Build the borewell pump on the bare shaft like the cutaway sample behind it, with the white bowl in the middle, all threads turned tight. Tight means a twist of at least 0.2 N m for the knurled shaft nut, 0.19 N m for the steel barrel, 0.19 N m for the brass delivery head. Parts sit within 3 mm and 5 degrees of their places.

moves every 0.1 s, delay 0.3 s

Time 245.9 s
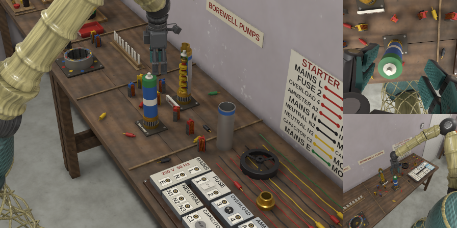C536 R488741653500600501515501401074e458618556

R518504492500482500500
R518503491500482500500
R518503492500483499500e515515486
R517504492499483499500
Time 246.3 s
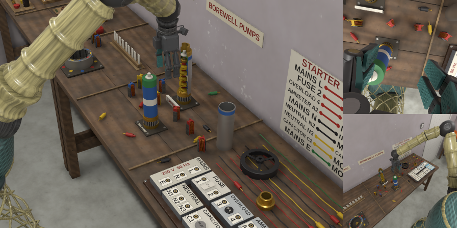C536 R496743649500600501540501408074e466624550

R517504493499482500500
R517503493500482500500
R517503492500483500500
R517504492500483500500e511516488
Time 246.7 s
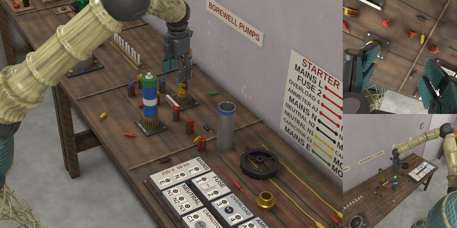C536 R503744645500600501560501420074e472630544

R516504493500482500500e511516488
R516503493500482499500e510514489
R517503493500483499500
R517503493500483500500
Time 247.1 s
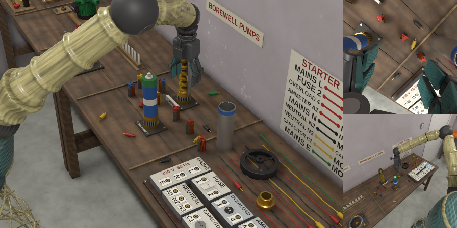C536 R512746641499600500581501442074e477637539

R516503493500482500500
R517504492500482500500
R517504492500482500500
R517503492500483499500e508515491
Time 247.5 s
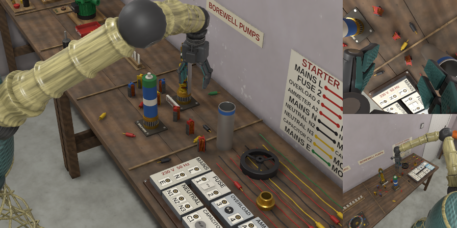C536 R519748638500600500594501466074e481643535

R518503492500483499500
R518504492500482500500
R518504492500482500500
R519503492500483500500
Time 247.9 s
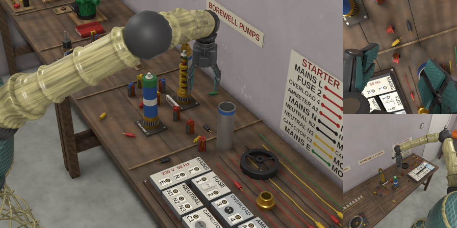C536 R526749635499600500599501490074e485649531

R519504491500483500500
R519504491500483499500
R518504492500484499500e506513495
R516504493500487500500
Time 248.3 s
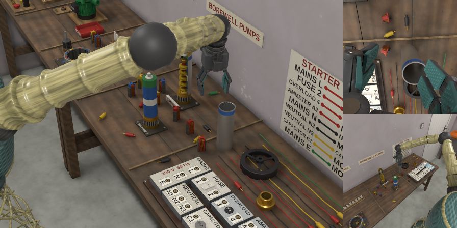C536 R535751631499600500598501520074e487655528

R514505494500490500500
R510507496500493499500
R505511497500496499500
R502509499
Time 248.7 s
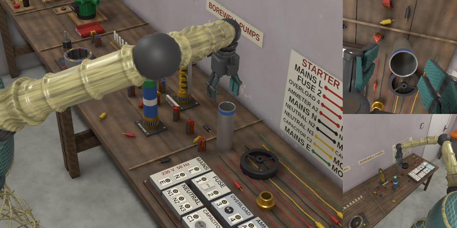C536 R543753627499600500591500542074e490660526

R501504500
R500500500
hold
hold
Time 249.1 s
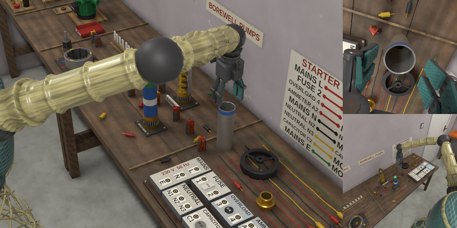C536 R547757625500600500587500549074e491662526

hold
R499510500
R499521499
R499526499e505511503
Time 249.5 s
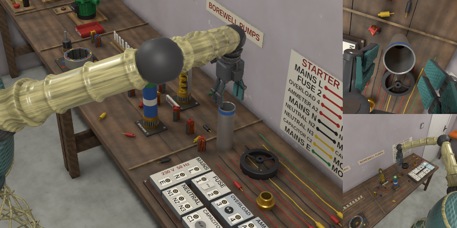C536 R547758625500600500587500549074e491662526

R499525500e505511503
R499519500500500500500e504509503
R498514500
R499507500
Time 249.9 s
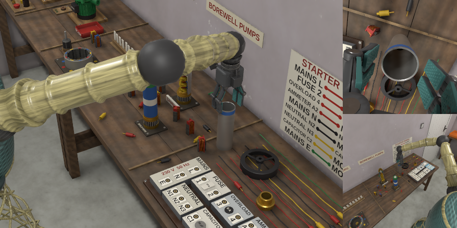C536 R547765625500600500587500549074e492665527

hold
hold
hold
R499500501500500500460
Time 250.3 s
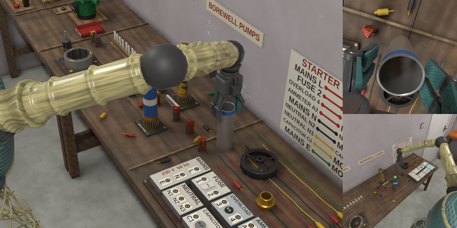C536 R547772625500600500587500549074e493668528

R499500501500500500460
R499499500500500500460
R499499500500500500460
R499499500500500500490
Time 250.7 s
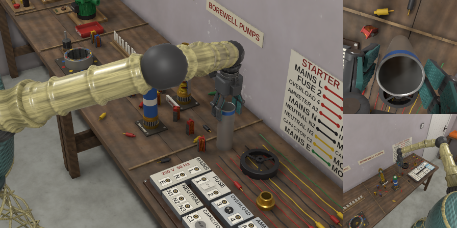C536 R547772625500600500587500549065e493668528

R499499500500500500490
R499493500500500500490
R499481500
R499468501500499500500
R498459501500496500500e495489493
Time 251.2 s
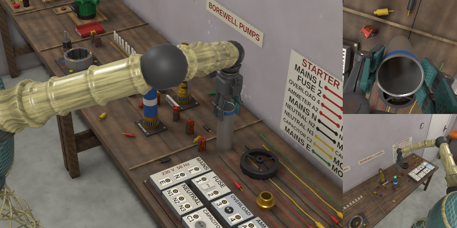C536 R547772625500600500587500549058e493668528

R497460502500492499500
R496466502500488499500
R492471504500486500500
R488472506500484500500
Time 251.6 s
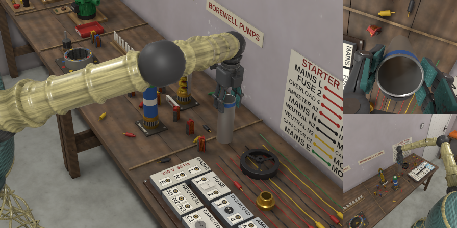C536 R547763625499600500587500550058e492664526

R483474508500483500500
R480477508500483500500e497496496
R479481509500482500500e498498496
R478483509500482500500
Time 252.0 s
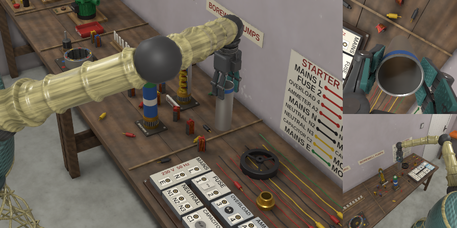C536 R544748626500600500573500568058e489660524

R478483510500482500500
R478483510500483500500
R478484510500483501500
R478484509500482501500
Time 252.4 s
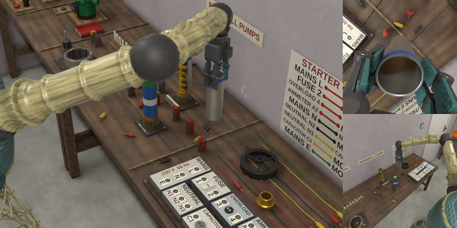C536 R536741630500600500555500583057e488658522

R479485509500482500500
R480484509500482500500e499499500
R479483509500482500500
R479485509500482500500
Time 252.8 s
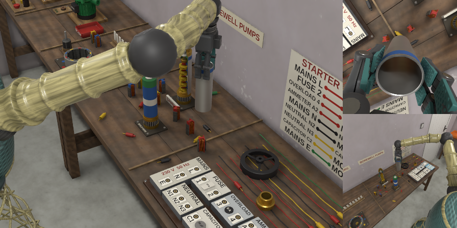C536 R525734634500600500527500596057e487655523

R479484509501482500500
R479484509500483500500
R479484509500483500500
R479484509500482500500
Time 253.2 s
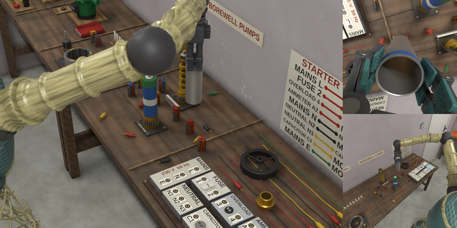C536 R517728638500600500500500600057e486654524

R479484509500482501500
R478484509500482501500e500498504
R478484509500482500500e501499504
R478484509500482500500e499496505
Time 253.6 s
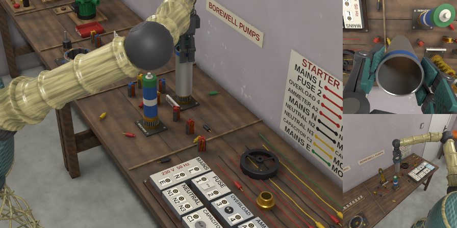C536 R508722642500600500473500596057e485651525

R478483510500482500500
R477483511500482500500
R476483510500483500500
R475482510501483500500
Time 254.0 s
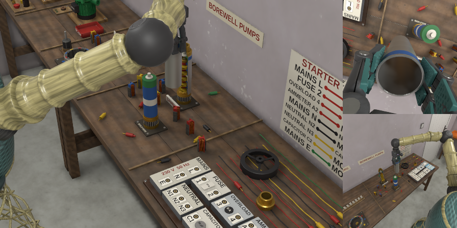C536 R499716646500600500448500585057e485650527

R476482510501483500500
R478484509500485500500
R480490509499488500500
R481497508500491500500e501500509
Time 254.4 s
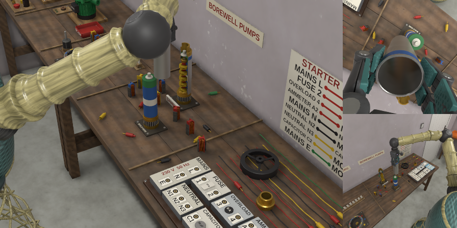C536 R490710650500600500429500571057e483647531

R486505506500494500500
R493510503
R498509501500500501500
hold
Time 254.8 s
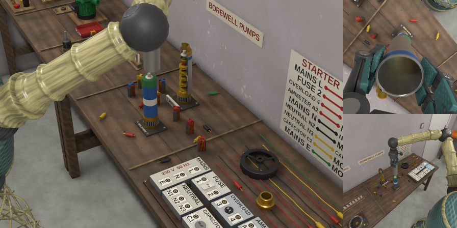C536 R481705654500600500416501554057e482645535

R499499500
hold
hold
R499498500
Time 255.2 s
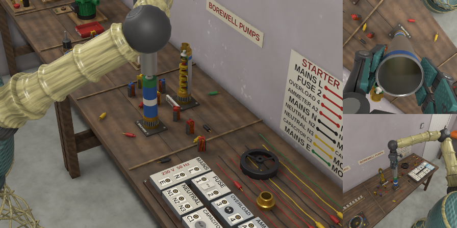C536 R478710655500600500414500551058e483646536

R499499500
R499503500
R498508500500500499500
R498510500
R498510500500500499500
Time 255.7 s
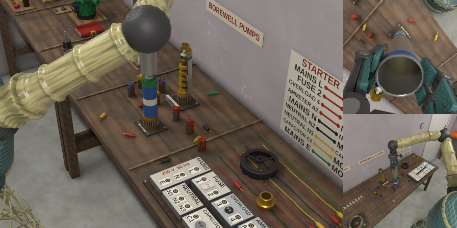C536 R478710655500600500414500551058e483646536

R499510500
R499512500
R499515500
R499519500
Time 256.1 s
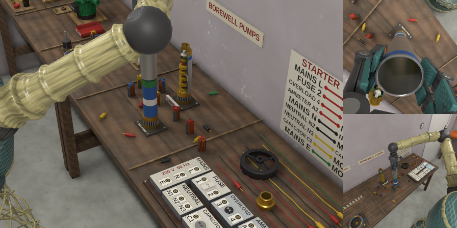C536 R478715655501600500414501551058e484647536

R500526500e507512502
R500534499
R500538500
R499538500
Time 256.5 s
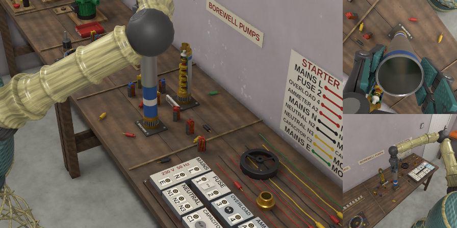C536 R478724655501600500414501551058e485649537

R499536500e508515505
R499536499
R500532499
R499527500
